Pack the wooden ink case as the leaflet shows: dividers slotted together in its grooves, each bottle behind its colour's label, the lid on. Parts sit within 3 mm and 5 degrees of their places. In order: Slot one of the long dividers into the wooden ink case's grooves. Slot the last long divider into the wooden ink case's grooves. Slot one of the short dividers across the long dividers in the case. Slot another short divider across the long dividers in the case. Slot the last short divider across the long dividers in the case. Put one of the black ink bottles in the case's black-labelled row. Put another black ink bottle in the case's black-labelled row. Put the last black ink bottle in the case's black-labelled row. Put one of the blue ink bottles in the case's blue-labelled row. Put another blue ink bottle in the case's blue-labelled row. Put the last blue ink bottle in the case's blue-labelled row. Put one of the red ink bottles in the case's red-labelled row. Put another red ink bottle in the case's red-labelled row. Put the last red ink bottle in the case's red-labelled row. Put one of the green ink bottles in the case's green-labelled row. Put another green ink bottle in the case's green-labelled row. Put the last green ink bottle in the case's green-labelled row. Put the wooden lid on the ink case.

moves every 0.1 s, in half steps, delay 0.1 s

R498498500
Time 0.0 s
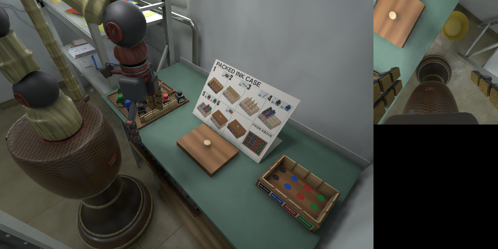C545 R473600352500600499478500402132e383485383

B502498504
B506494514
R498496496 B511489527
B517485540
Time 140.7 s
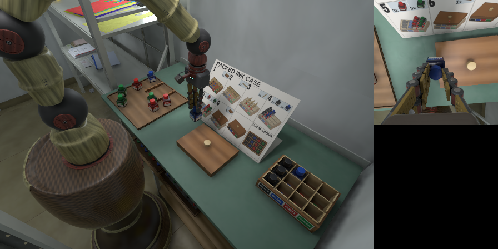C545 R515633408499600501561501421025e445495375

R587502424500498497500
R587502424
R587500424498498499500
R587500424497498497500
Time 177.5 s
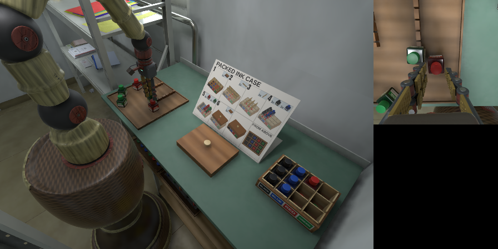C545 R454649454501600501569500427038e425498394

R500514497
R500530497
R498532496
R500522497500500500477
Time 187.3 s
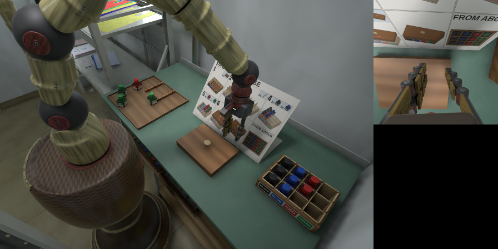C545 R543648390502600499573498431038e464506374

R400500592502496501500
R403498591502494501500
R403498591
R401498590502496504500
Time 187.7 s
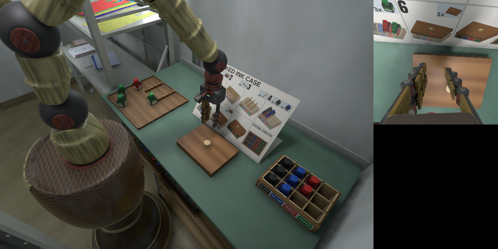C545 R522648409502600499575498434038e453502381

R401498590502496504500
R403498591503494503500
R402498593
R403498591502496501500
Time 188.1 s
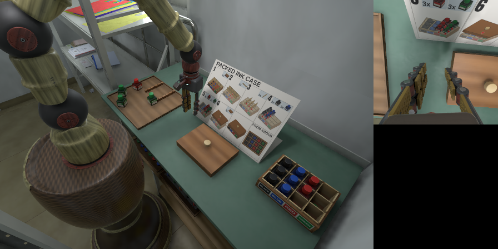C545 R501648429501600499577498436038e443500388

R403498591502496501500
R402498593503496503500
R402498593503496503500
R403498591503494503500
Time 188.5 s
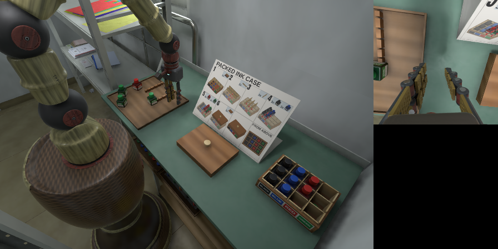C545 R479648449502600499579498438038e435500396

R402498593
R402498593503496503500
R402498593502496504500
R402496593502496504500
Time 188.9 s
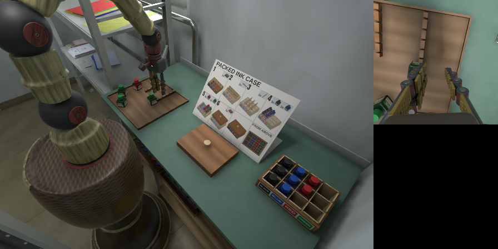C545 R458649468502600499581498441038e427502405

R402496596503496503500
R402498593503494503500
R403498591
R408498588502496501500
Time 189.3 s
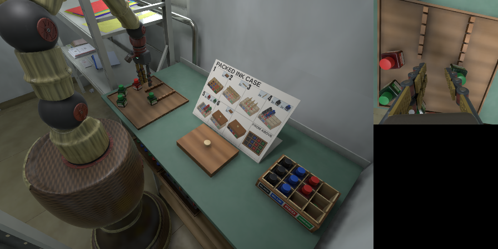C545 R437649488501600500583499444038e420506416

R426496572502496501500
R446498551
R468496530
R482494516
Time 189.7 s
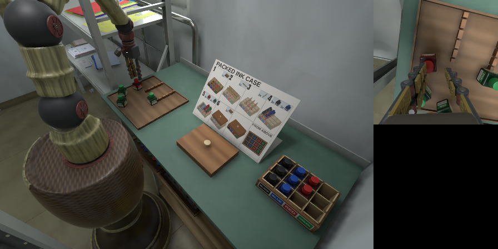C545 R423649502501600499584499445038e415509423

R492496507
Re500498516
R498498499
hold
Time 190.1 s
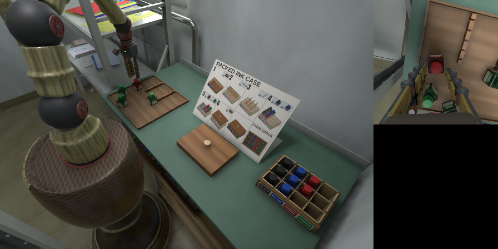C545 R422649503501600500584499445038e414509424

R498498499
R500512497502498501500
R500526497
R500530497
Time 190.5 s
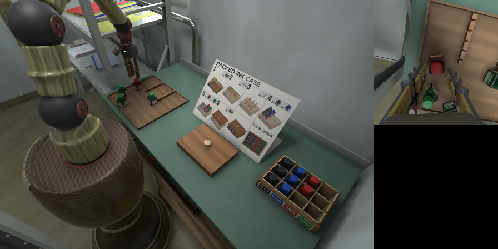C545 R422651503500600501584500446038e415511426

R498524499503500500477
R500512497
R499502494
R500496497500500500500
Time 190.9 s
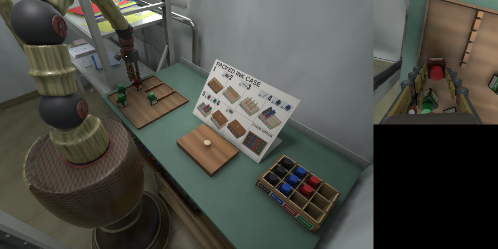C545 R422656504500600501584501446038e415512427

hold
hold
hold
hold
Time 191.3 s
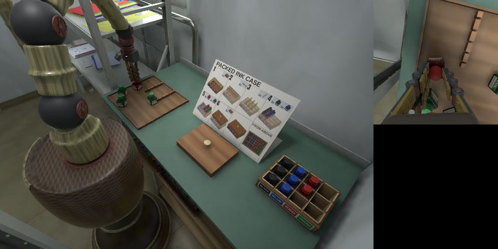C545 R422656504500600501584501446025e415512427

hold
hold
hold
R498498493
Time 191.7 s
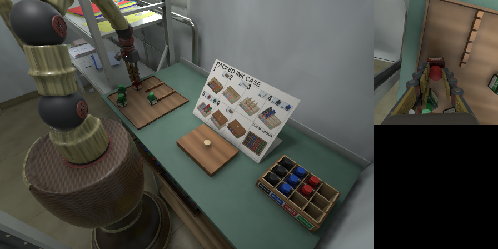C545 R422656504500600501584501446025e415512427

R499498492
hold
hold
hold
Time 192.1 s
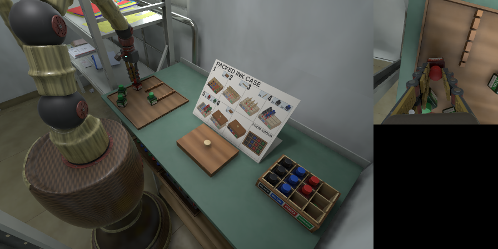C545 R422656503500600501584501446025e415512427

R500476497
R500448497
R500412497
R503394490
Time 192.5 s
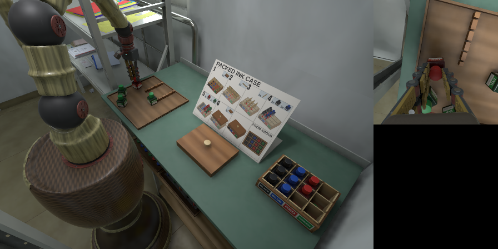C545 R422650503500600501584501446025e414507422

R528398466
R556422437498502499500
R579458415500504500500
R591486404497506500500
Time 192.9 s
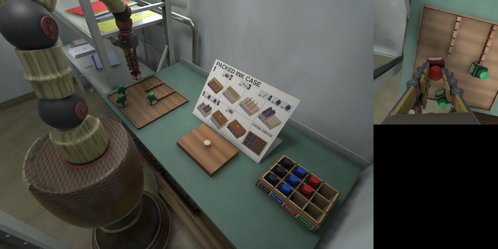C545 R430631494500600502584501445025e417498407

R595500399497506500500
R593500401498504499500
R590500398497504497500
R590500398498504496500
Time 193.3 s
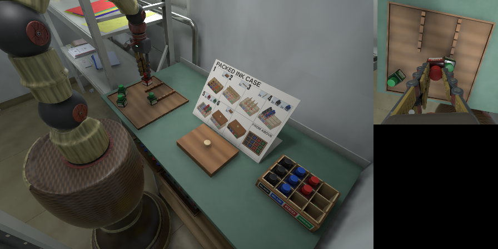C545 R450631473499600502582502442025e423494395

R592500399498504496500
R595500399498506499500
R595500399
R595500399497504497500
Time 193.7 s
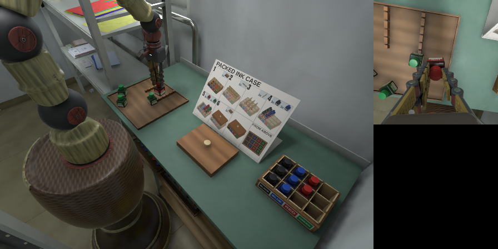C545 R470632453499600502580502439025e427492385

R592502399497504497500
R592502399497506497500
R592500399
R595500399497504497500
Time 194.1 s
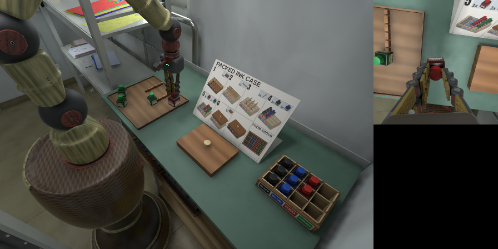C545 R490633432499600501578502437025e433492379

R595500399497504497500
R595502399497506497500
R595500399
R595500399498504496500
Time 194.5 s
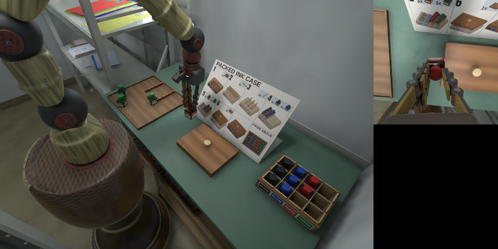C545 R511633411499600501576501434025e442494375

R595500399498504496500
R593500398498504499500
R595500399498504499500
R596500400497506497500
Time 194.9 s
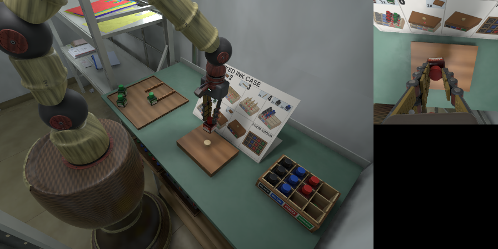C545 R531634390499600501574501433025e454498369

R595502399497506497500
R595502399
R595500399498504499500
R595500399497504497500
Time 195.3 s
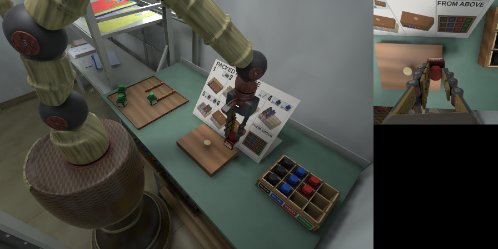C545 R551635369499600501572501430025e468504362

R595502399498504496500
R593500401498504496500
R593500401498506499500
R593500401
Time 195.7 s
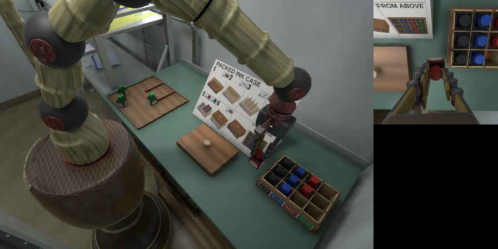C545 R571635348500600500569501428025e482514353

R592502402497504497500
R588500407498504496500
R570498426498504496500
R550498448
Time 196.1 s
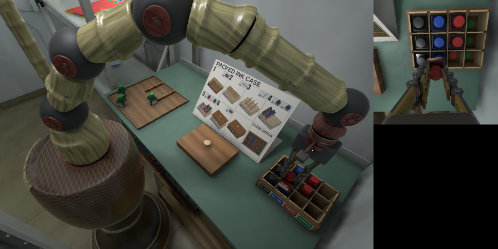C545 R590636327499600500567501426025e495528343

R528498469497502497500
R515496484
R505496494
hold
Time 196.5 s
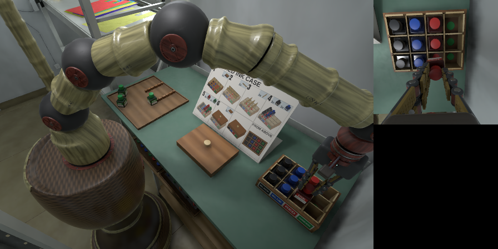C545 R597636321500600499566499425025e498532341

hold
hold
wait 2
R496494505
R497494507
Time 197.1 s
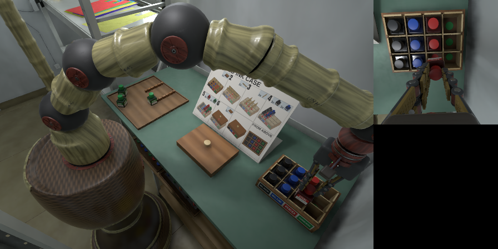C545 R597636321500600499566499425025e498532341

hold
R496496502
hold
hold
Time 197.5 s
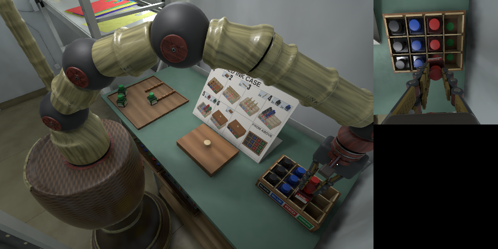C545 R597636322500600499566499425025e498532342

R497496500501504498500
R499498502501508498500
R497498503502510501500
R497500503502510501500
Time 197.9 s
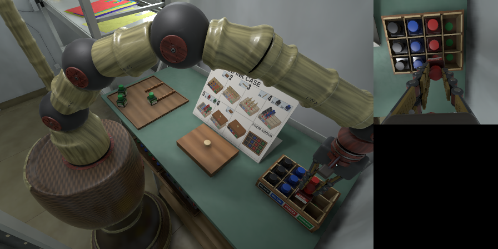C545 R597637322500600500562500422025e498532341

R499504502
R497510500
R497518500
R496524502
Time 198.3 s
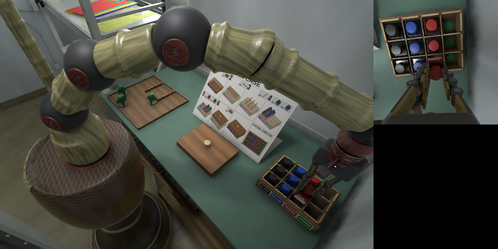C545 R597640322500600500560500420025e499534341

R496528502
R497524500
R497528500
R497534500
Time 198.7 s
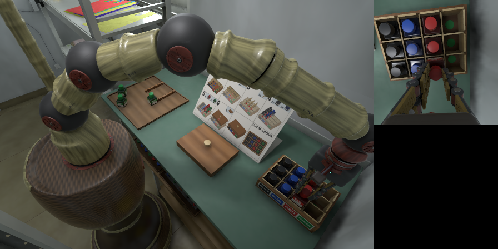C545 R597646322500600500561500420025e500537341

R496540502
R497536500
R496526502
R497516500500502497513
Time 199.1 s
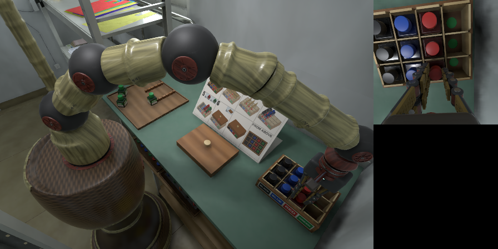C545 R597655322500600501561500420025e502541340

R496506502
R496500502500500500500
hold
hold
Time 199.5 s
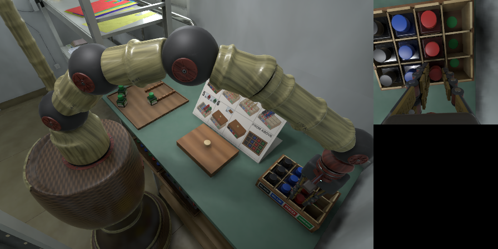C545 R597656322501600501560500420031e503541340

hold
hold
hold
hold
R496468502
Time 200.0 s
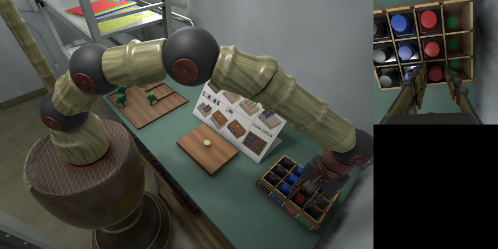C545 R597656322501600501560500420038e502541340

R489444507
R462444534
R433468564501500498500
R419484581503500497500
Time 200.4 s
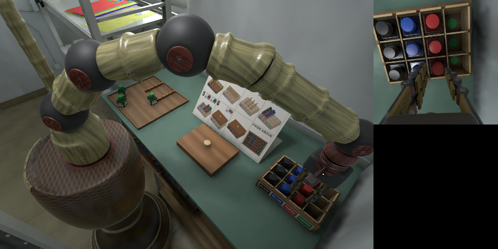C545 R592648326501600501560500420038e495530344

R416492581
R416500581503500500500
R417500580503500500500
R416498581504498498500
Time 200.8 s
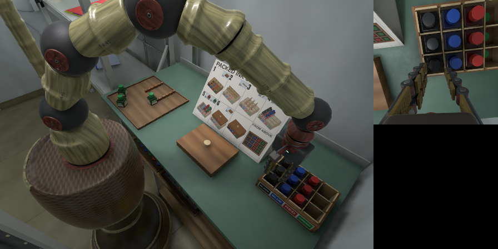C545 R575647344504600502560499420038e483517352

R415496583
R415496580503500500500
R416496581503500500500
R416498581504500498500
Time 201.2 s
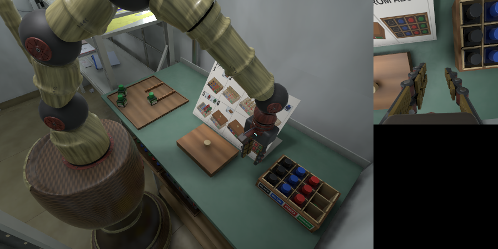C545 R557647361506600503561499420038e471509360

R416496581
R416498581503500500500
R419496581504500498500
R417498580
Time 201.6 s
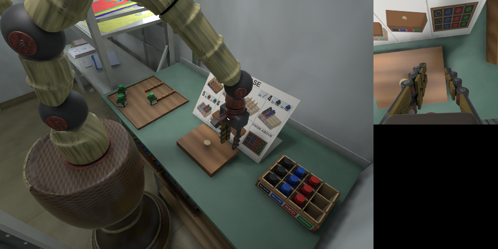C545 R540647378507600505560499420038e459503367

R417496580503498500500e460478530
R417498580503498500500
R417498580504500498500
R417500580504500498500
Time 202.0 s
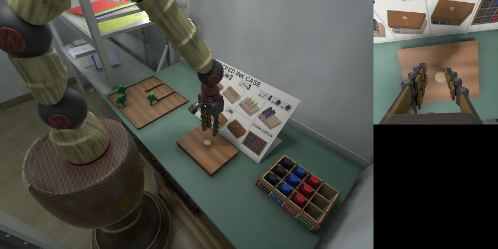C545 R522647396509599506561499421038e449498373

R419498578504498498500
R419496578
R419496578504500498500
R420498579
